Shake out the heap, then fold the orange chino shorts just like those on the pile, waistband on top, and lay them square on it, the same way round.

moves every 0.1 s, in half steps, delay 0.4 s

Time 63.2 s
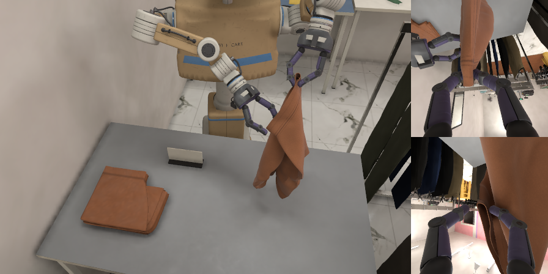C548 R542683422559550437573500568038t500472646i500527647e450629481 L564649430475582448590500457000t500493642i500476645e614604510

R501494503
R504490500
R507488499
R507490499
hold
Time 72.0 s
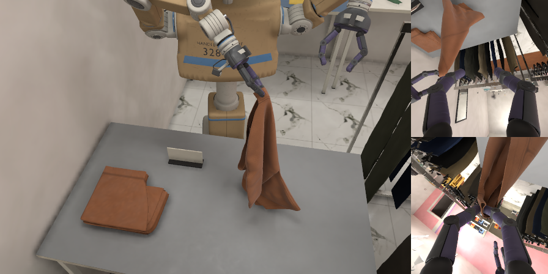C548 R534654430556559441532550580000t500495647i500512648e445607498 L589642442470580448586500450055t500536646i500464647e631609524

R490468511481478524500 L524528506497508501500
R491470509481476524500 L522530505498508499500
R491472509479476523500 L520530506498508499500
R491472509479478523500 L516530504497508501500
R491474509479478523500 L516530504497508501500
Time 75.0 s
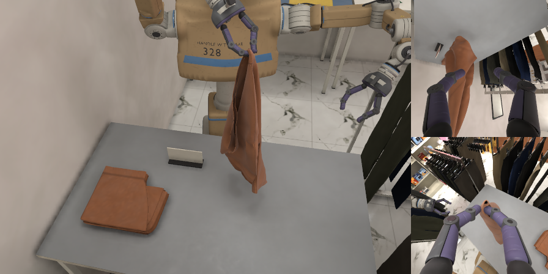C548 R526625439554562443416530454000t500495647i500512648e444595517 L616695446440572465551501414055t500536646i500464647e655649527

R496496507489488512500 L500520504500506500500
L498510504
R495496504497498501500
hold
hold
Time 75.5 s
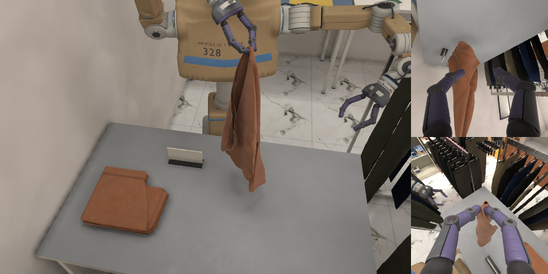C548 R526624440553562442423507436000t500495647i500512648e444595517 L617705446436570469543500410055t500536646i500464647e654651525

hold
hold
hold
L496494503
hold
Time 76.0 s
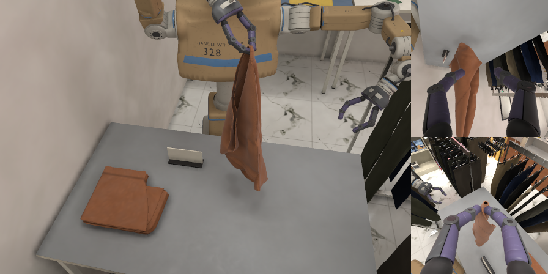C548 R526624440554562442425503434000t500495647i500512648e443595517 L617707446436571470542500409055t500536646i500464647e654651524

hold
hold
hold
hold
hold
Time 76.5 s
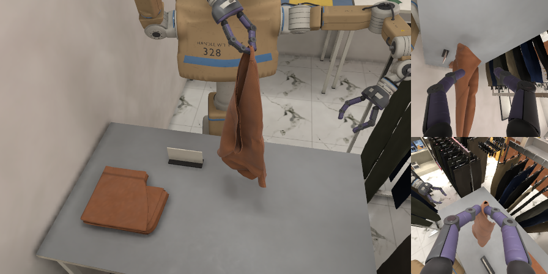C548 R526624440554562442425503434000t500495647i500512648e443595517 L617707446436571470542500409055t500536646i500464647e654651524

hold
hold
hold
hold
hold
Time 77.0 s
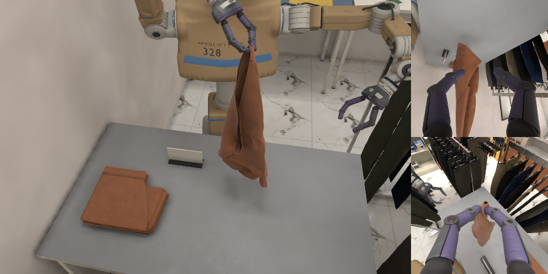C548 R526624440554562442425503434000t500495647i500512648e443595517 L617707446436571470542500409055t500536646i500464647e654651524

hold
hold
hold
hold
hold
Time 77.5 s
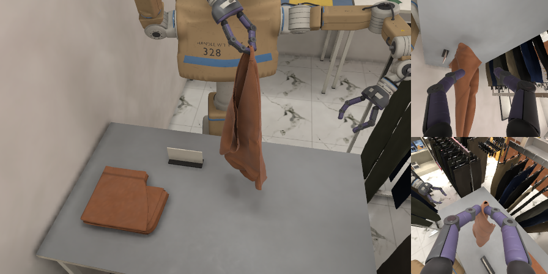C548 R526624440554562442425503434000t500495647i500512648e443595517 L617707446436571470542500409055t500536646i500464647e654651524

R498496504500498500500 Lt500499500i500501500
R497496505500494500500 L496500503500502500500t500495500i500505500
R498498508499492502500 L495504502499504502500
R496498512499486502500 L493508501499506502500t500495500i500505500
R498496512501482503500 L493508501499508502500t500499500i500501500
R499496515501478503500 L491512500499510502500t500493499i500511498
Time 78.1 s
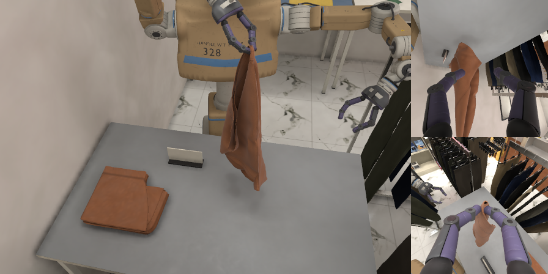C548 R526624440554562443426503433000t500495647i500512648e443595517 L617707446436571470542500409055t500536646i500465647e654651524

R499496515501478503500 L491514500499510502500t500498500i500503500
R499496515501476503500 L490514502499512502500t500491498i500514497
R499496515501476503500 L490514502499510502500t500501501i500498501
R501496516501476503500 L491514500498510504500e491508475
R501496516502476501500 L491514500498510504500t500504501e491514473
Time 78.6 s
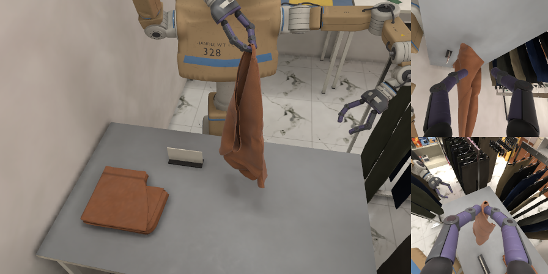C548 R526624443560563451436502423000t500495647i500512648e441596515 L616710446432569475535500406039t500528646i500473646e653651521

R501496516502476501500 L491514500499510502500
R499496515499476502500 L488514501499512502500
R499496515499476502500 L488514501499512502500
R500496518501476503500 L490514502499510502500
R501498516501476503500 L491514500499510502500
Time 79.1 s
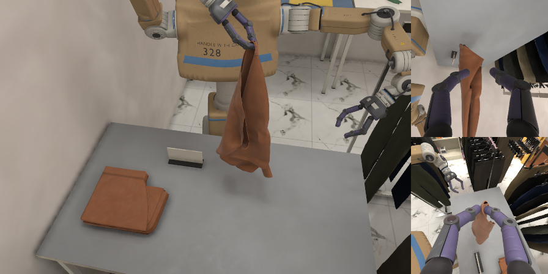C548 R527624446568565465453502412000t500495647i500512648e438598512 L614714445429567481527500404038t500528646i500473647e651652516

R501498516501478503500 L491514500499510502500
R499498515501478503500 L491512500498510504500
R501496516501476503500 L490512502498510504500
R501496516501476503500 L490514502501510503500
R501496516501476503500 L489514499499512502500
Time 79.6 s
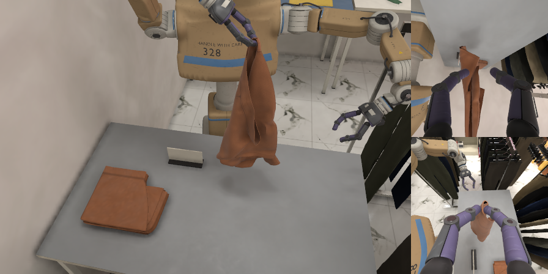C548 R528624450572567480473501404000t500495647i500512648e438600508 L612719445426566488517500401039t500528646i500473647e648653510

R501496516502476501500 L489514499499512502500
R500496513502478501500 L490514502499510502500
R501496516501476503500 L490514502499510502500
R501498516501476503500 L490514502499510502500
R501498516499478502500 L491512500499510502500
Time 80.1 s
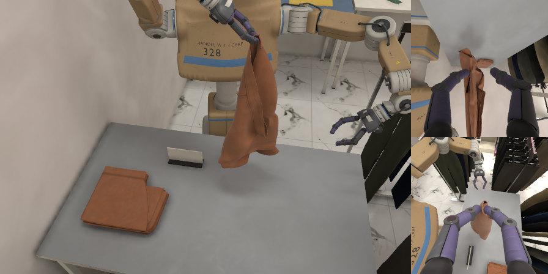C548 R529624453572569496493501400000t500495647i500512648e441602504 L610723444423564495507500400039t500528646i500473647e644655503

R500498513499480502500 L490512502499510502500
R500496513502484501500 L490508502499508502500
R498496512502488501500 L494506503
R498498508500492500500 L496502503499502502500
hold
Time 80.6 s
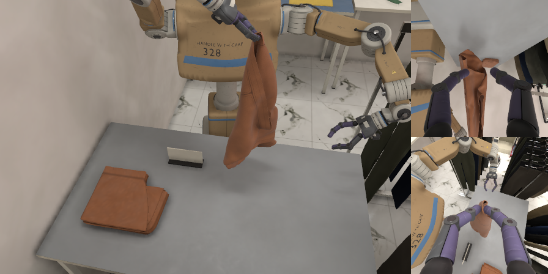C548 R530624457570570510513502401000t500495647i500512648e446605500 L608728443422562502498500400039t500528646i500473647e640657497

R497498505 L496496503500500500500
hold
hold
hold
L497496505
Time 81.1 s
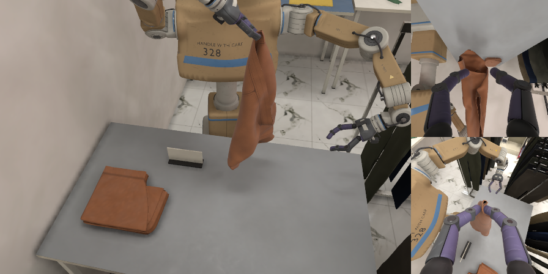C548 R531624458569571516520502402000t500495647i500512648e449607498 L608729443421561504494499400039t500528646i500473647e638659495

hold
R495498506
hold
hold
hold
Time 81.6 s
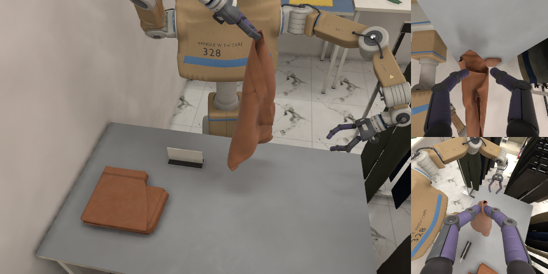C548 R531624458569571516520503402000t500495647i500512648e449607498 L608729443421561504494500400039t500528646i500473647e638659495

hold
hold
hold
hold
hold
